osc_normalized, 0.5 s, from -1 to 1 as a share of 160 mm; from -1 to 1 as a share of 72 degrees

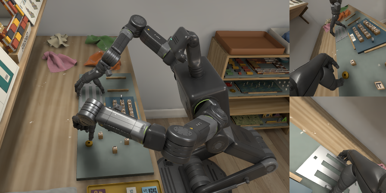R 583 -165 30, 0 0 -100, 100 -1 0, 96, tips 8 -18 119, 22 104 122, 4 104 122, -14 104 119, -28 113 96. L 597 185 82, 0 0 -100, -26 97 0, 21, tips 15 -22 124, 15 -71 126, 6 -44 74, -10 -40 66, -22 -39 60. Base. Camera 592 1049 894, -19 -79 -58, -98 18 8

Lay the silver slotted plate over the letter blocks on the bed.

[-0.001, 0.003, 0.257, 0.000, 0.000, 0.000, -0.93, 0.000, 0.000, 0.000, 0.000, 0.000, 0.000, 0.000, 0.000, 0.000, 0.000, 0.000, 0.000, 0.000, 0.000, 0.000, 0.000, 0.000, 0.000, 0.000, 0.000, 0.000, 0.56, 0.000, 0.000, 0.000, 0.000, 0.000, 0.000, 0.000, 0.000, 0.000, 0.000, 0.000, 0.000, 0.000, 0.000, 0.000, 0.000, 0.000, 0.000]
